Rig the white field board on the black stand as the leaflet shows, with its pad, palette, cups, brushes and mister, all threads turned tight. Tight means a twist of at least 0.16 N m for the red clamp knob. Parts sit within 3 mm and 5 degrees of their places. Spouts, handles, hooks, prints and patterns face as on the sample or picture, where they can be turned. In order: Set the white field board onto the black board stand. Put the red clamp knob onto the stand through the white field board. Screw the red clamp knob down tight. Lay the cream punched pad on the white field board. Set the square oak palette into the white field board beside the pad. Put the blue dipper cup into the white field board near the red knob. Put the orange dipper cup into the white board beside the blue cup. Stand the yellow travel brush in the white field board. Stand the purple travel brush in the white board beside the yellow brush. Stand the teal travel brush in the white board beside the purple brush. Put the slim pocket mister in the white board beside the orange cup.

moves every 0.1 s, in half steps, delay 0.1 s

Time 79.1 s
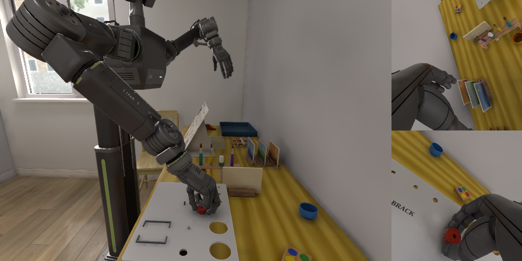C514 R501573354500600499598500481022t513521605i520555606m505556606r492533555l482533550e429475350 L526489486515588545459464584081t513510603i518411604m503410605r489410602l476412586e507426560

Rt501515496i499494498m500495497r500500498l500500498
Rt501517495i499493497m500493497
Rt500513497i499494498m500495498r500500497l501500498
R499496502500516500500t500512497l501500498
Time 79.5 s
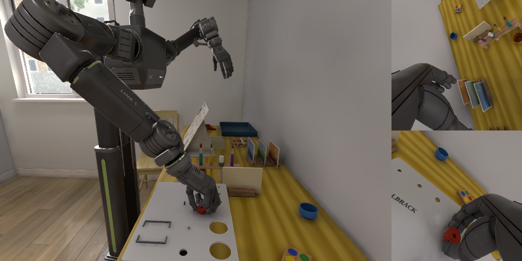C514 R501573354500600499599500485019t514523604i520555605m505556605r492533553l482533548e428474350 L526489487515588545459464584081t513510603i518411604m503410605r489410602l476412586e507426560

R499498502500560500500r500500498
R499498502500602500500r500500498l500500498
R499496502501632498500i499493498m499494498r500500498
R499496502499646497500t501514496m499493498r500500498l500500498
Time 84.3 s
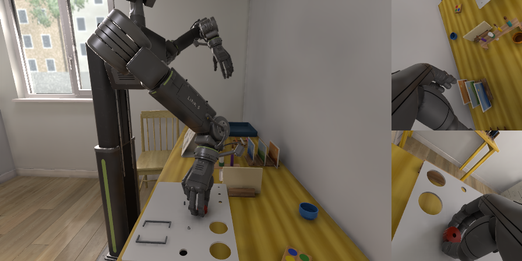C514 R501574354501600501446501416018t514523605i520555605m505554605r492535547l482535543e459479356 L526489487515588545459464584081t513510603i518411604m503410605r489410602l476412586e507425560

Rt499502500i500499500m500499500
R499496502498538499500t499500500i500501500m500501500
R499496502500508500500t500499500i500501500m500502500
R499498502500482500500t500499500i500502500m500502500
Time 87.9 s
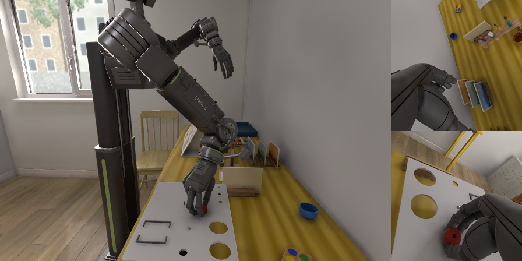C514 R501574354501600500430500428018t507523604i521553605m505554605r491534548l482534543e463478358 L527489487515588545459464584081t513510603i518411604m503410605r489410602l476412586e507425560

R502496501500538500500t503499500i500501500m500502500
R502496501500510500500t503498500i500501499m500503500
R502498501500484500500t503498500i500501499m500503500
R500498500500442500500t501498500i500502500m500503500
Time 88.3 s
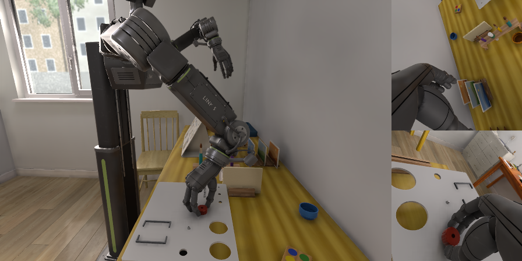C514 R501573354500600500414500448022t509521604i521555605m505556605r491534548l482534543e469477361 L526489487515588545459464584081t513510603i518411604m503410605r489410602l476412586e507425560

R499498502500398500500t501497500i500503500m500503500e486474488
R498498503500370500500t501498500i500504500m500503500r500500501l500500501e461480476
R497498505500358500500t502499500i499503500r501498503e425500464
R497500505500354500500r500499505l500499504e388522456
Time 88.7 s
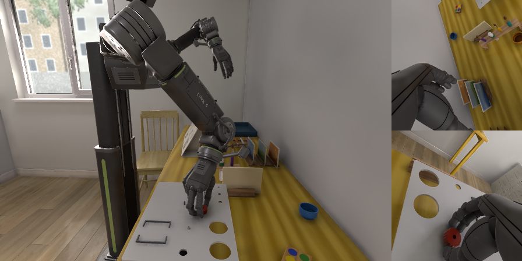C514 R501574353500600500452500412028t510518604i521559605m505560605r491534548l482534544e466475359 L526489487515588545459464584081t513510603i518411604m503410605r489410602l476412586e507425560

R499498504500352500500e371530459
R499496502499352497500t501500501r500500502e362520465
R500496500499352497500r500500502l500500501
R498496499498352496500l500500501
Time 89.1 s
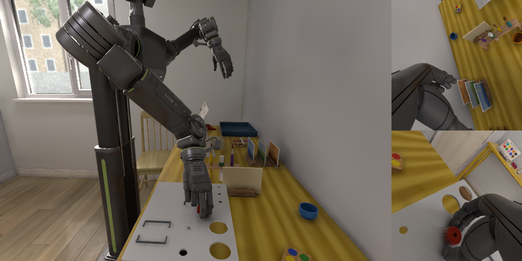C514 R501574354499600501530501405029t512518604i520560605m505560605r492533553l482533547e448478352 L526489487515588545459464584081t513510603i518411604m503410605r489410602l476412586e507425560

R498496499497352498500t501504500i500497500m500496500r500501503l501500503
R494496501498352499500t501505500i500496500
R494496501498368499500t500505500i500496500m500496500
R494496498499410497500t499500500i500496500m500496500
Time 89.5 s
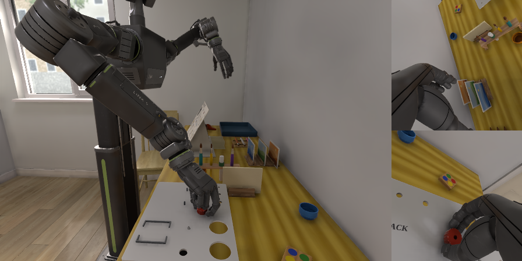C514 R502574354499600500590501456023t514521605i520557605m505557605r492534556l482533550e432476350 L526489487515588545459464584081t513510603i518411604m503410605r489410602l476412586e507425560

Ri500496500m501500500
Rt499502500i499500500m500499500
R499496502501494498500t500510498i499498499m500497499r500500499l500500499
Rt501515496i499496498m500494498r500500497l500500498
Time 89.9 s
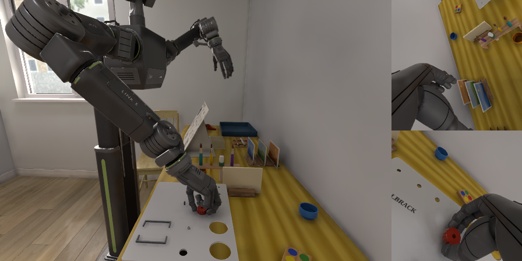C514 R501574354500600499599500485022t513521605i520556605m505556605r492534556l482533550e428475350 L526489486515588545459464584081t513510603i518411604m503410605r489410602l476412586e507425560

Rt501511497i499496499m500496498
Rt500512497i499495499m500495498l501500498
R499498502500516500500t500511497r500500498l501500498
R499498502499554502500t500512497r500500498
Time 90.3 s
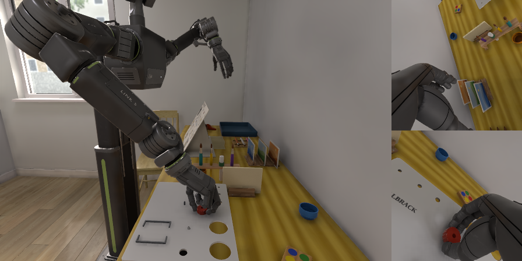C514 R501573354501600500599499485020t514523605i520555605m505556605r492534553l483533548e428474350 L526489487515588545459464584081t513510603i518411604m503410605r489410602l476412586e507425560

R499498502500592500500t500511497r500500498l500500498
R499498502500618500500r500500498l500500498
R499498502498630499500t503512497r500500498
R499498502498634499500t505514496i499494498m499494498r500500498l500500498
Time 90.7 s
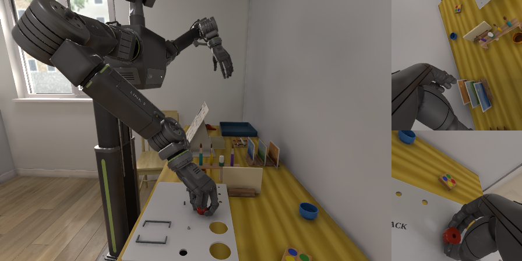C514 R501574354500600500581500441019t509523604i520555605m505555605r492534550l482533545e430476350 L526489487515588545459464584081t513510603i518411604m503410605r489410602l476412586e507425560

R499498502498636499500t507516496r500501498
R499496504498636499500t509517495i499493498l500501499e589530519
R501496506499618502500t507510498i499496499m500498499
R503496507t503501500i500499500m500501500r500499501l500500501
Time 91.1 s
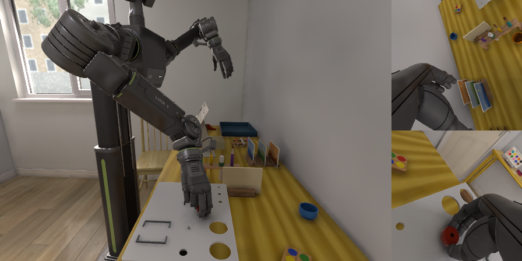C514 R501574353501600500520500402015t506525603i520554605m504551604r492534548l482534544e441481351 L526489486515588545459464584081t513510603i518411604m503410605r489410602l476412586e507425560

R506498506499532502500t503497501i500501500m500503501
Rt503497501i500502500m500503501
R501498503500486500500t502497500i500502500m500502500
R499498502500448500500t501497500i500503500m500502500
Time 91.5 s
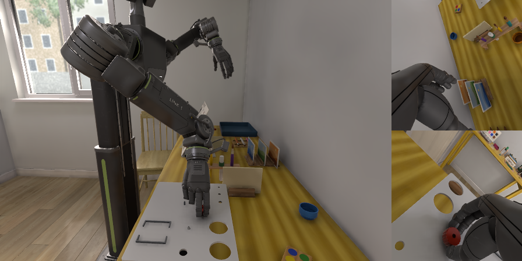C514 R501574354500600500498500400022t506522604i520556605m504556605r492533549l482534545e448483353 L526489487515588545459464584081t513510603i518411604m503410605r489410602l476412586e507425560

R499498502500410500500t501497500m501503500
R498498503500386500500
R496498502500374500500t502499500r500500501l500500501
R495498504500370500500t503499500i500501500m500501500r500500503l501499502
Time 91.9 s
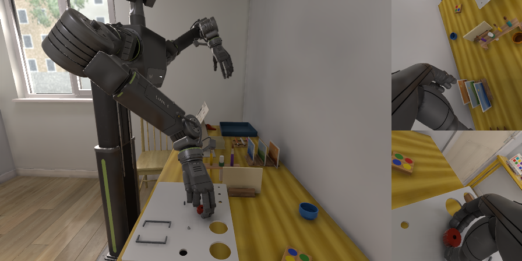C514 R502574354500600500543500410027t508519604i520559605m505559605r492533549l482534545e441481351 L526489487515588545459464584081t513510603i518411604m503410605r489410602l476412586e507425560

R495498504500368500500t505506500i500496500m500496500r500500506l500499505
R495498504500368500500t504505500
R496496502499382497500t502505500i500496500m500496500
R497496501499420497500t500499500i500496500
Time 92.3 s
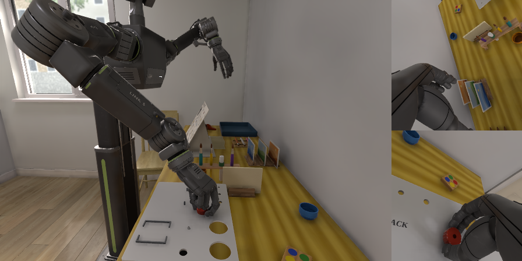C514 R502574354499600500591501460022t513521604i520556605m505556605r492533555l482532549e430477350 L526489487515588545459464584081t513510603i518411604m503410605r489410602l476412586e507425560

Rt499500500i500499500m500499500
Rt500506499i499497499m500498499r500500499
Rt501514496i499495498m500496498r500500498l501501498
Rt501518495i499493498m500493498r500500497
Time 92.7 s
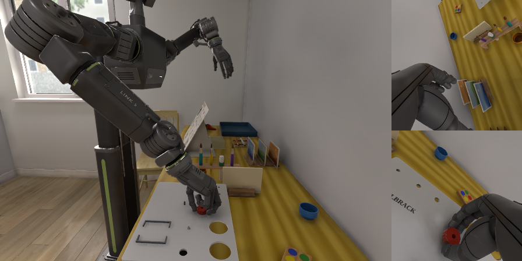C514 R502574354500600499599500484021t513521605i520555605m505555605r492533555l482533550e428475350 L526489487515588545459464584081t513510603i518411604m503410605r489410602l476412586e507425560

Rt501515496m500494498l501500498
R499498502500512500500t501516495i498492497m499493497r500500498l500500498
R498498503500544500500t502519494i498490497m499492497r500500498l500500498
R498498503500578500500t502521493m500491497r500500498l500500498e522508500
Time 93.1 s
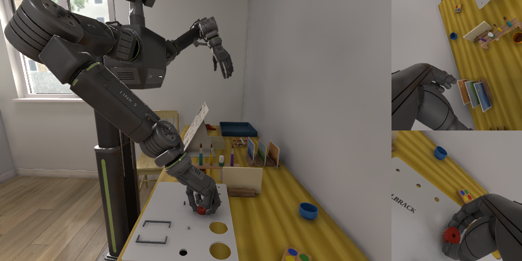C514 R501574354500600500598500481019t513523604i520555605m505554605r492533552l482533547e427475350 L526489487515588545459464584081t513510603i518411604m503410605r489410602l476412586e507425560

R499498502500602500500i499490497r500500498l500500498
R499498502498612499500m500490496r500500498
R499498502498614499500t506522493i498490497m499489495r499501498l500501498
R497498501498602499500t509524491i497490497m499487495
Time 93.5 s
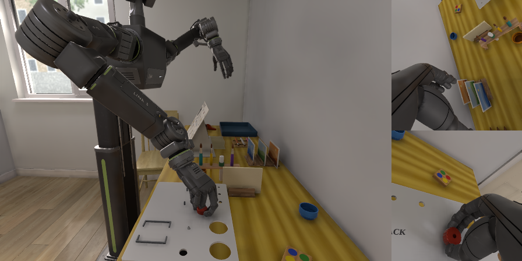C514 R502574354500600500575500434018t508524604i521553605m506555605r492533549l482533545e431477350 L526489487515588545459464584081t513510603i518411604m503410605r489410602l476412586e507425560

R497496501498570499500t511527489i497488496m499486494r500501499
Rt512529488r500501499l500501499
hold
Rt513528488m498485493r500501499
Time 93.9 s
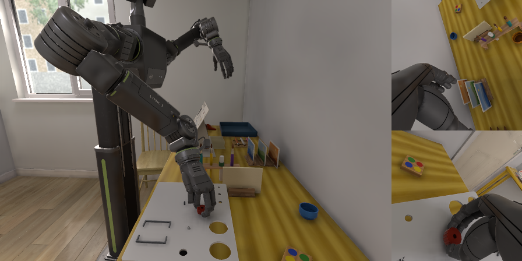C514 R502574354501600500546499411017t507524604i521552605m506555605r492535548l482535543e438480351 L527489487515588545459464584081t513510603i518411604m503410605r489410602l476412586e507425560

hold
R497498501t514528488i497487495m499485493r500501499
R497498501500510500500
R497498501500532500500e527502503
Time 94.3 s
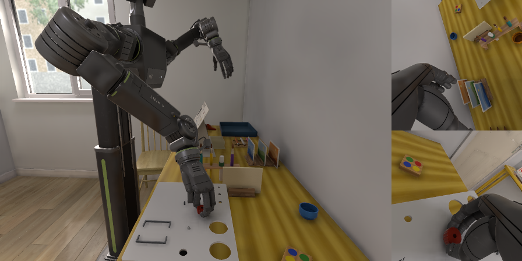C514 R502574354501600499545499411017t508524604i521553605m504555605r492536547l482535543e438480351 L526489487515588545459464584081t513510603i518411604m503410605r489410602l476412586e507425560

R497498501500554500500
R497498501500568500500t514528488
R497498501500574500500
R497498501500576500500t515529487
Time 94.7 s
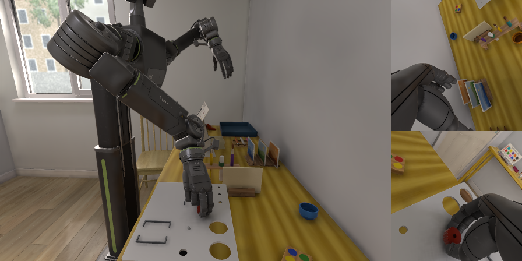C514 R502574354501600500519500402017t508524604i521553605m505555605r492536547l482535543e443481352 L526489487515588545459464584081t513510603i518411604m503410605r489410602l476412586e507425560

R497498501499568502500e546512514
R501496503500546500500t516529487i497486495m500487495
Rt516529487i497484494m500490495
R503496502500510500500
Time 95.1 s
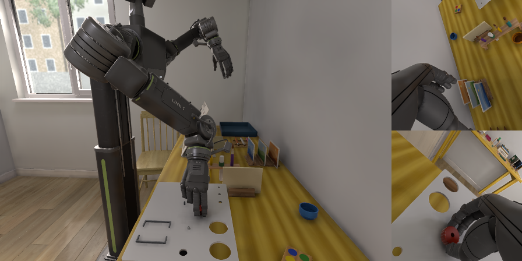C514 R501574354500600500486500401016t508524604i521554605m505552604r492536547l482535543e449483354 L526489487515588545459464584081t513510603i518411604m503410605r489410602l476412586e507425560

hold
Rt518529487m499489495
hold
R503498502501510498500e517494504
R503498502501530498500i495483493e544482510
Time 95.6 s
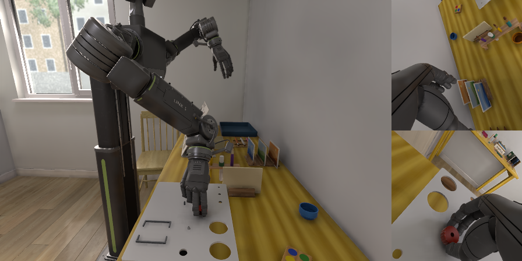C514 R501574354500600499484499401016t509525604i522554605m505552604r492536547l482535543e450484354 L526489487515588545459464584081t513510603i518411604m503410605r489410602l476412586e507425560

R504498501501552498500e564474516
R507496500498566499500e572474522
R510496499498574499500i496481493m500494497e568478524
R510496499498576499500e563484525
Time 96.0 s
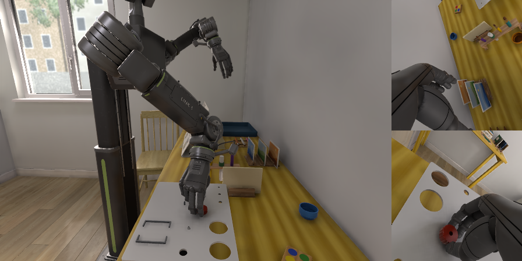C514 R500574354500600500463500407013t509526604i521554605m505549603r492536547l482535543e457480355 L526489487516588545459464584081t513510603i518411604m503410605r489410602l476412586e507425560

R511496498499568497500t507525489i497486495m500495498e549488521
R512496496501546498500t507526489i498484495m500494498e533492515
Rt509525489i498483494m500493497
hold
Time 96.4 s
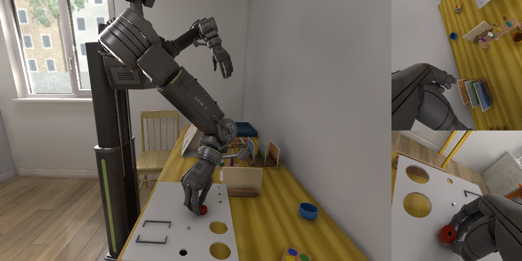C514 R500574355499600499431499427004t504533601i520554605m505546602r492536547l482535543e465478359 L526489487515588545459464584081t513510603i518411604m503410605r489410602l476412586e507425560

R512498496499502497500
hold
hold
R512486496t512516493i496486495m500493497
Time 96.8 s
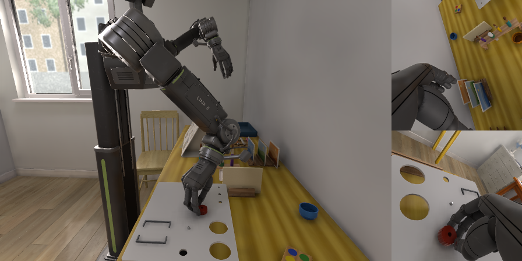C514 R500574354499600499428499431001t503536600i522553605m505546602r492536547l482535543e466478359 L526489487515588545459464584081t513510603i518411604m503410605r489410602l476412586e507425560

R512476496t511506498i497493497m500500499r500499503l501499502e504476498
R511470495501492498500t509491503i499502499m500509502r500498507l500499503
R509468497501488498500t508483504i500507500m500513502r500499505l501498506
R506478499501488498500t509481504i500508501m500512502l500499503
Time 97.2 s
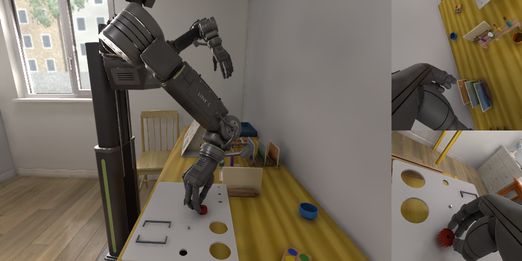C514 R501571354500600499429499429009t506532602i521554605m505553604r492534551l482534545e466476359 L526489487515588545459464584081t513510603i518411604m503410605r489410602l476412586e507426560

R499490502500486500500t504489502i499505501m500506501r500500502
R497494501498454499500t502496500l500500502
R497498501500416500500t501500500l500500501e473486487
R498500503500386500500m500499500r500500502l500500501e445490475
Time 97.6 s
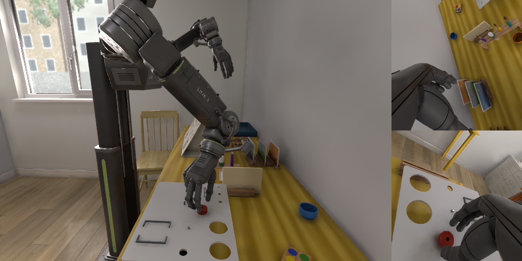C514 R502569354500600499441500419030t513518604i520560606m505561605r492534554l482533549e464474358 L526489487515588545459464584081t513510603i518411604m503410605r489410602l476412586e507426560

R498500506500372500500l500500501e411510467
R498500506500366500500e385522463
R498496503501366498500e370524468
R497494501499364497500
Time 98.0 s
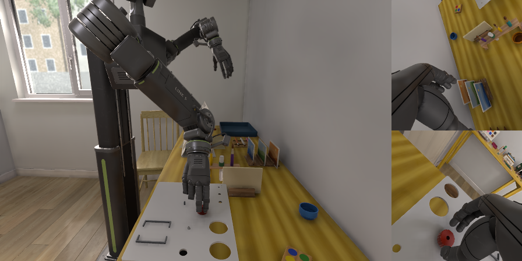C514 R501570354499600500505501400030t513518604i520560606m505560605r492534556l482533550e453474353 L526489487515588545459464584081t513510603i518411604m503410605r489410602l476412586e507425560

R498494499497364498500
R497496501497364498500
R499498502498370499500
R496508502498406499500
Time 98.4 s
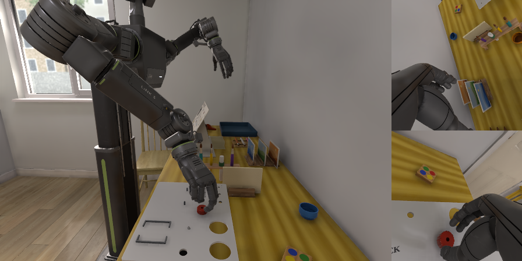C514 R502569354499600500577500436030t513518604i520560606m505560605r492534556l482533550e431474350 L526489487515588545459464584081t513510603i518411604m503410605r489410602l476412586e507425560

R496518502499444497500e477506502
R497524501
R497522501
hold
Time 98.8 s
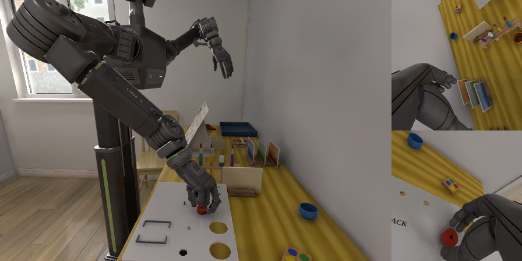C514 R501572354500600499590500457030t513518604i520560606m505560605r492534556l482533550e429475350 L526489487515588545459464584081t513510603i518411604m503410605r489410602l476412586e507425560

hold
hold
Rt500503500i500496500m500497500
Rt500505500i500494500m500495500
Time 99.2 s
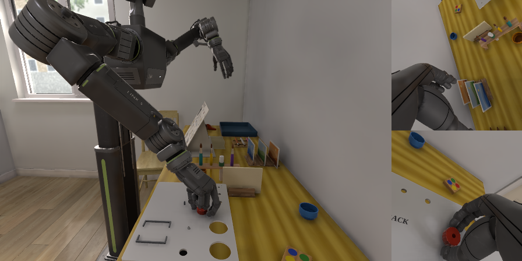C514 R501573354500600500590499457029t513518604i520560606m505560605r492534556l482533550e429476350 L526489487515588545459464584081t513510603i518411604m503410605r489410602l476412586e507425560

Rt500505500i500493500m500495500
Rt500504500i500493500m500495500
Rt500501499i500497499m500499499
Rt501512496i499493497m500495497r500500499l500500499
R498500503t502523492i498488495m500490495r500500497l500500498
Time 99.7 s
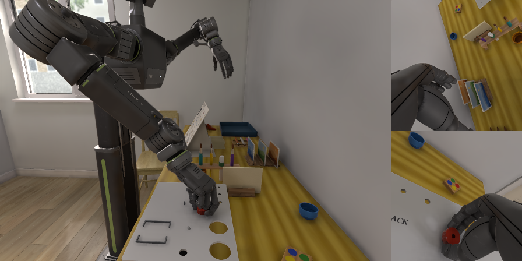C514 R501573354501600500590499457021t513521604i520555606m505555605r492534556l482533550e429476350 L526489487515588545459464584081t513510603i518411604m503410605r489410602l476412586e507425560

Rt503529488i498485494m500487494l501500498
Rt503528489r500500498l501500498
Ri497485495r500500498l501500498
Rt502527489r500500498
Rr500500498l500500498
R499498502500504500500
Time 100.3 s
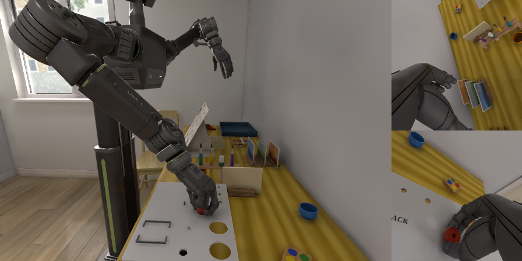C514 R501574354500600500590499457018t514524604i520554605m506554604r492534551l483533546e429476350 L526489487515588545459464584081t513510603i518411604m503410605r489410602l476412586e507425560

R499498502500522500500r500500498l500500498
R499498502500542500500
R499498502500556500500m499488495r499500498l500501499
R499498502500564500500
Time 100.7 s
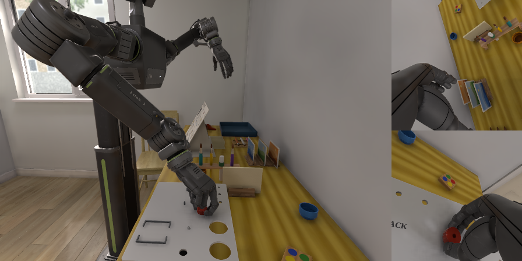C514 R501574354500600500584500445018t511524604i520554605m506555604r492534549l482533544e430476350 L526489487515588545459464584081t513510603i518411604m503410605r489410602l476412586e507425560

R497498501500566500500
R497498501500568500500t508527489m499487495r500501499l500501499
R496498499500568500500
R496498499499570502500t513527489m499486494r500501499l500501499e550512507
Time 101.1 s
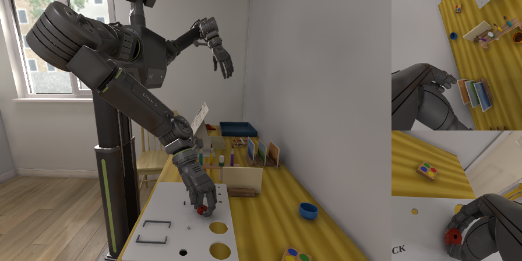C514 R502574354501600500559500419017t505524603i520552605m505555605r491534548l482534543e435478350 L526489487515588545459464584081t513510603i518411604m503410605r489410602l476412586e507425560

R494498498499570502500
R494498498499566502500t517527489m499485493r500501499
R498496503500548500500t517527489i497485494m500488495
hold
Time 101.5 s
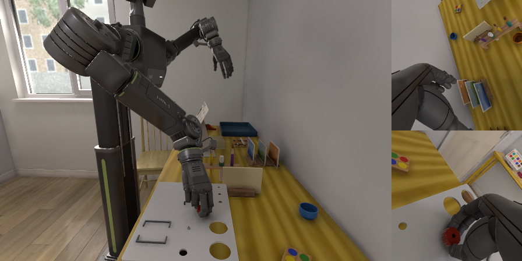C514 R501574353500600500526500404015t504525603i521553605m504553604r492535547l482535543e442480351 L526489486515588545459464584081t513510603i518411604m503410605r489410602l476412586e507425560

Rt518527488m500492496r500501500
R506496506500504500500i497483493
hold
Rt517525488i496481492m500493497
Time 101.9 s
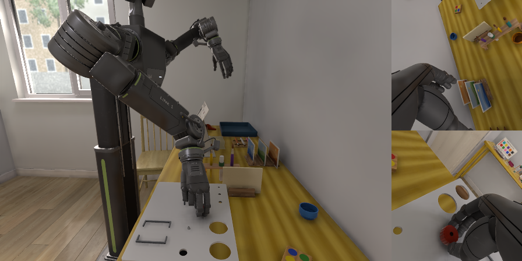C514 R500574353500600500518500402013t507527603i521554606m504550603r492536547l482535543e444481352 L526489486515588545459464584081t513510603i518411604m503410605r489410602l476412586e507425560

R507496504500504500500
R507496504500522500500
R507498504500546500500t518526488m500494497
R507498504501564498500
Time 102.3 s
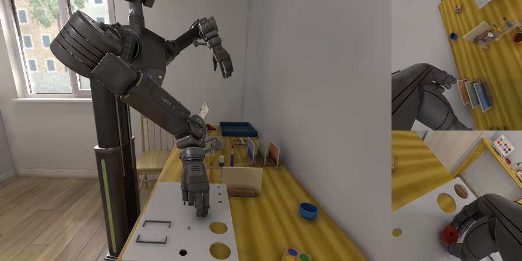C514 R500574353499600499512500401012t507527603i518555605m504549603r492536547l482535543e445481352 L526489486515588545459464584081t513510603i518411604m503410605r489410602l476412586e507425560

R510498507501572498500e561500517
R511498505501574498500t518525488m500499500e571486519
R512496503498572499500t508522491i500485495m500497499e579474522
R516496501498552499500t508523490i500482494m500494498
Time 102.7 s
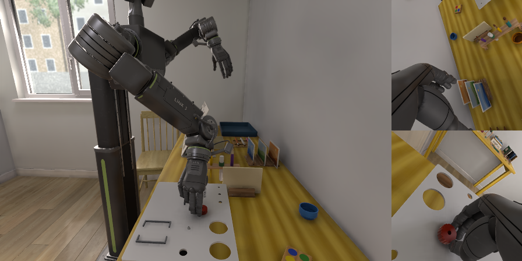C514 R499574354500600500474500403006t507531602i517553605m504546601r492536547l482535543e452482354 L525489487516588545459464584081t513510603i518411604m503410605r489410602l476412586e507425560

R516494498498530499500
R514496500
Rt511519492i498481494m500493498
hold
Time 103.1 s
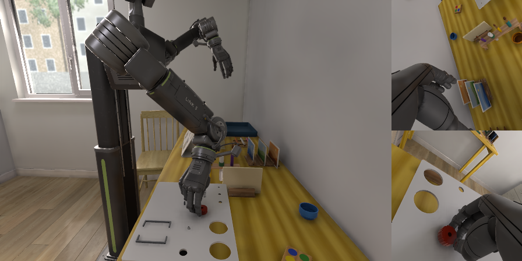C514 R499574354499600499457499410000t503535600i519552605m504544601r492536547l482535543e459480356 L526489487515588545459464584081t513510603i518411604m503410605r489410602l476412586e507425560

hold
R515486503t512518492i497482493m500492496e503486499
R515476503501496498500t511510496i498488495m500498498r500499501l500500501e504476498
R515470503501484498500t509494502i500500498m500508501r500499502l501498504e501470496
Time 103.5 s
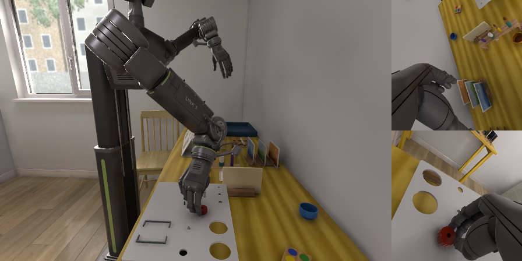C514 R499573354499600499456499410000t503537600i519551606m506545603r492536547l482535543e459480356 L526489486515588545459464584081t513510603i518411604m503410605r489410602l476412586e507425560

R515470503501466498500t507482504i501509499m501515502r500498507l500499505e485474490
R511480505501428498500t507479504i501510499m500514502r500499505l501498506e465476484
R499492504500394500500t504486502e426492474
R495496504501366498500i500503500r500500502e392506471
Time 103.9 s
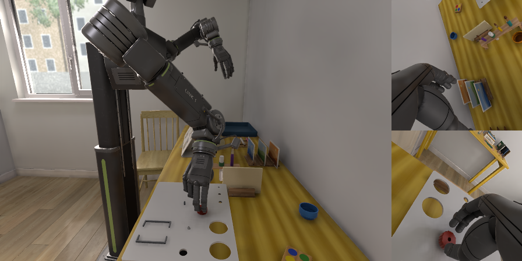C514 R502570354500600500478500402027t510520604i520560605m506560605r492534553l482533549e457475355 L527489487515588545459464584081t513510603i518411604m503410605r489410602l476412586e507425560

R493496503500354500500l500500501e369512472
R494496501498348499500
R497494501498348499500r500500501
R499496502498346499500
